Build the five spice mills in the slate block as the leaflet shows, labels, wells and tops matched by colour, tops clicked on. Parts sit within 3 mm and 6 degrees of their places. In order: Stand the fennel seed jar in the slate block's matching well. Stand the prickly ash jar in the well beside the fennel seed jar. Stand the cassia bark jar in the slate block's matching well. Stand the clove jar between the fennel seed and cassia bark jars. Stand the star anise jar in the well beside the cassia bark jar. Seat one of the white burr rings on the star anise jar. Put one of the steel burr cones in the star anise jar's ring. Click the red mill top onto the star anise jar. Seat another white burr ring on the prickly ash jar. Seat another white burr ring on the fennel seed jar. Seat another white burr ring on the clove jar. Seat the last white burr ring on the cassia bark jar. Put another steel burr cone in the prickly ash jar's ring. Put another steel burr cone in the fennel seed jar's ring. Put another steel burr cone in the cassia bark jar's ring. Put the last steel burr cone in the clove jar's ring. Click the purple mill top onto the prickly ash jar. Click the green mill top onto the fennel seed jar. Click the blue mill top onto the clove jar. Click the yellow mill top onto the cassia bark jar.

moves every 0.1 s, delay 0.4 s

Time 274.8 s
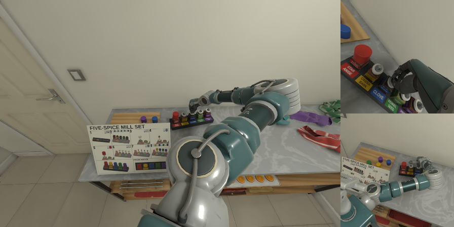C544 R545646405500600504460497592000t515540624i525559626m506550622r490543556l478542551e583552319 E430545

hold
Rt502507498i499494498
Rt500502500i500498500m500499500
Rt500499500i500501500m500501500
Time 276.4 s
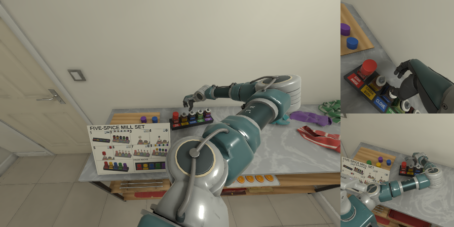C544 R529637404500600503452497588045t515518624i524579625m506576625r490541561l479539555e580549323 E430545

R447505497500491500500r500500502e472508525
R447509497500492500500
R448510498500492500500
R449513498499492500500
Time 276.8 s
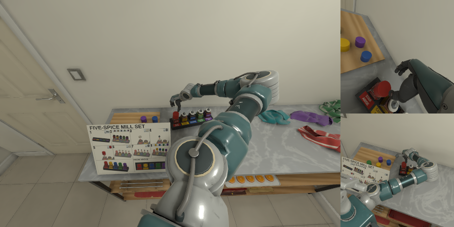C545 R507638403500600502442498581054t515513624i524582626m506581626r490541564l478539559e571552332 E430545

R449514497499492500500
R449516497500492500500
R450516497500492500500
R453516497500492500500
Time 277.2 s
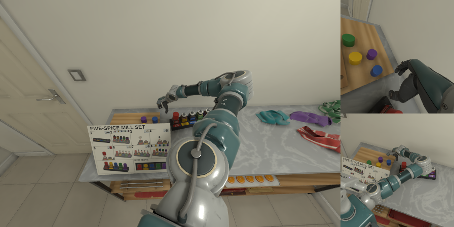C545 R482643403500600501431500572054t515513624i524582626m506581626r490541566l478539560e557555342 E430545

R458515497500492500500
R466514496500493500500
R476513497
R487511497
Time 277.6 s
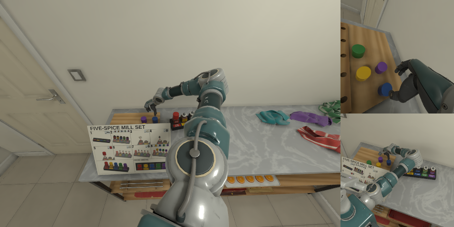C545 R463649402500600500423500564054t515513624i524582626m506581626r490541566l478539560e538558349 E430545

R495506497
R500501497500499500500
hold
hold
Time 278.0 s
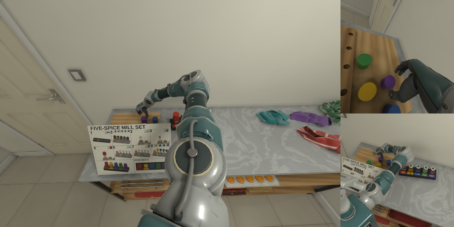C545 R449656401501600500419501558054t515513624i524582626m506581626r490541566l478539560e527562351 E430545

hold
hold
hold
R501498497
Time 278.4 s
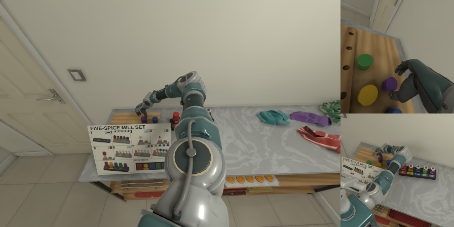C545 R449657401501600500418501557054t515513624i524582626m506581626r490541566l478539560e526562351 E430545

R502497497
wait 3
R502508496501500501500
R503517496501500502500
R503520497
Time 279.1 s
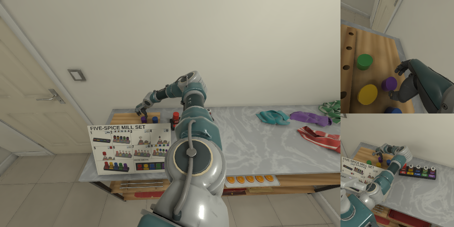C545 R449657401501600500418501557054t515513624i524582626m506581626r490541566l478539560e527562351 E430545

R501517497
R500510497
hold
hold
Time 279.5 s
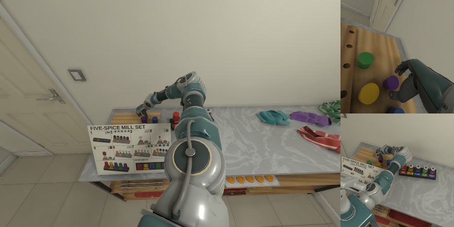C545 R450663401499600500418499557054t515513624i524582626m506581626r490541566l478539560e524564351 E430545

hold
R501498496
Rt500503500i500497500m500497500
Rt500505500i500495500m500495500
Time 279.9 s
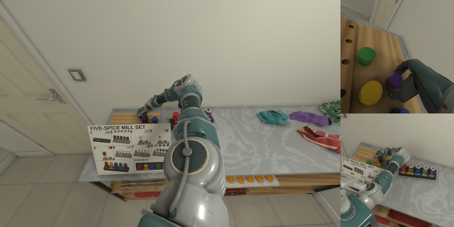C545 R450666402499600501418499557054t515513624i524582626m506581626r490541566l478539560e523565351 E430545

R501499497t500505500i500495500m500495500
Rt500504500i500495500m500495500
R500499496t500504500i500494500m500495500
Ri500494500m500495500
Rt499500500i500499500m500499500
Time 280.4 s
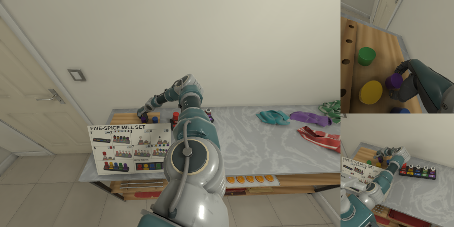C545 R450666402499600501418499557045t515517624i524577626m506577626r490541566l478539560e523565351 E430545

Rt501518496i499492498m500492497r500500499l501501499
Rt503536489i498483495m499484494r500500497l501500497
Rt505546481i497477493m499478491l501500497
R501498496r500500497
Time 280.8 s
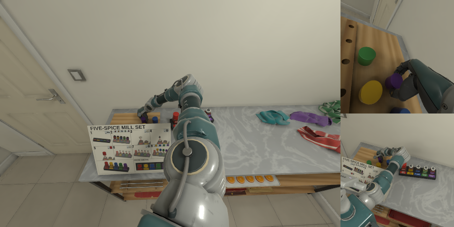C545 R450666401499600501418499557040t515518624i524573626m506573626r490541566l478539560e523565351 E430545

Rt506545481i497475492m500477491r500500497l501500497
hold
Rr500500497l500500498
Rt505545480l500500498
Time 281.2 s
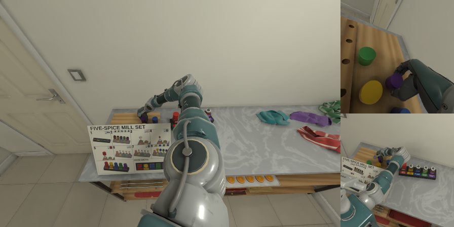C545 R450666401499600501418499557036t515521624i524572625m505571625r490541563l479539557e523565351 E430545

Rr499501497l500501498
R500498496
R500497496
Rt506545480r500501499l500501499
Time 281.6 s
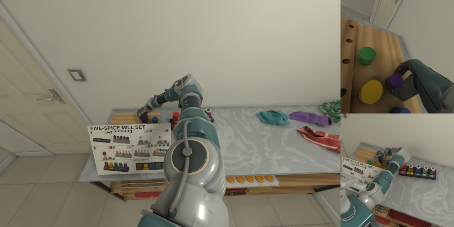C545 R450666401499600501418499557035t515521624i524572625m505571625r491540559l479539553e523565351 E430545

R500496496
R500495496
R501490497r500501499l500501499
R501480497
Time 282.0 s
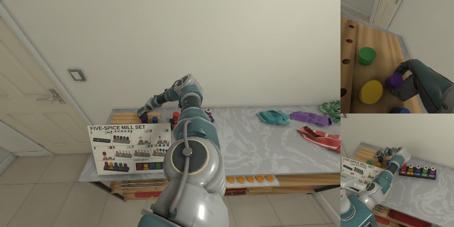C545 R450665401499600501418499557035t515521624i524572625m505571625r490541557l479540552e523565351 E430545

R502471497
R505465497
R516466498
R532470500499498499500
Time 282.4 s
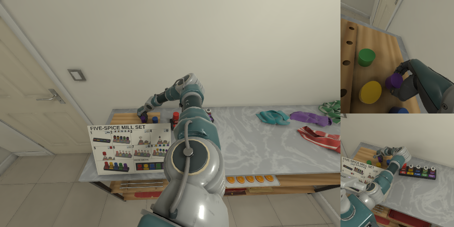C545 R450661401499600501418499557035t515521624i524572625m505571625r490542556l478542551e526563351 E430545

R544475501499496499500
R550478502499496499500e538494487
R552480502498496499500
R552481502498496499500
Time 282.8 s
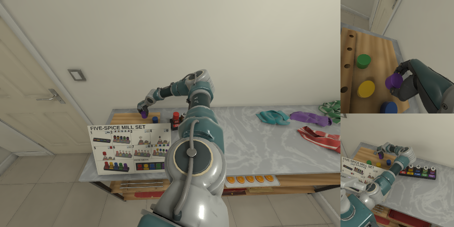C545 R460646402500600500417500556035t515521624i524572625m505571625r490543556l478542551e538558349 E430545

R552483503499496499500
R553485503499496499500
R553487503499497499500
R554490503499500498500
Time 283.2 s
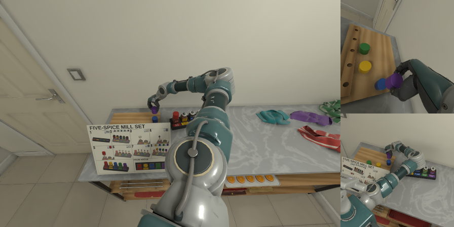C545 R482637404501600499414502551035t515521624i524572625m505571625r490543556l478542551e554554343 E430545

R554492504498505498500
R554494504498511498500
R554496504498514498500
R555497504498515497500e519511483
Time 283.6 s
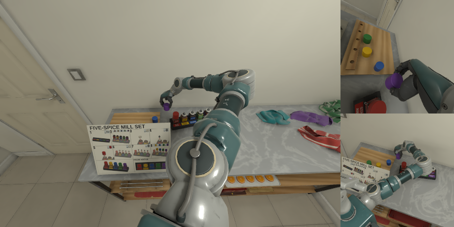C545 R505633407503600498413504550035t515521624i524572625m505571625r490543556l478542551e566553335 E430545

R554498504498515497500
R554500504499515498500
R554501504499514498500
R553501504498514498500
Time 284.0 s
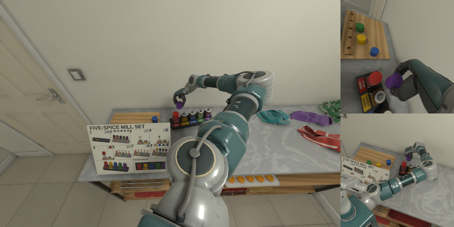C545 R529632409505600494425508566035t515521624i524572625m505571625r490543556l478542551e575553328 E430545

R553501504498514497500
R554500504499514497500i496474492
R548500504499513498500
R539501503499512498500
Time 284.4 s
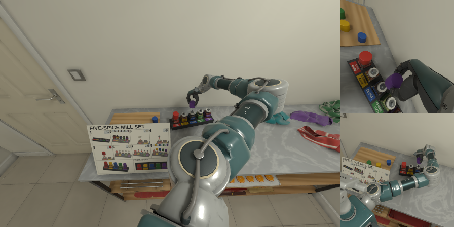C544 R552632412506599490441512580035t515521624i524572625m505571625r490543556l478542551e580554323 E430545

R528504502499509498500
R518508501
R510509500500501499500
hold
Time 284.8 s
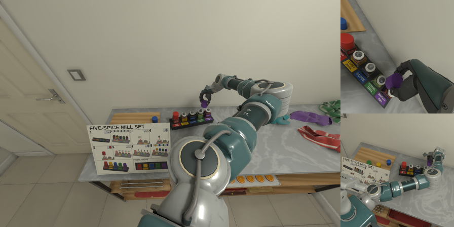C545 R572633414506599487458515589036t515521624i523572626m505571625r490543556l478542551e581555321 E430545

hold
hold
hold
hold
